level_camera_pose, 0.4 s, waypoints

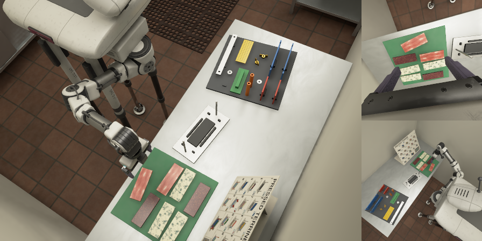R -263 1167 409, 0 100 0, 53 0 85, 110. Base. Camera 1416, -8 89 44, 100 9 0
R434792352500600500553500585110 B500500500

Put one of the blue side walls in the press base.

R449793366500600500538500593053
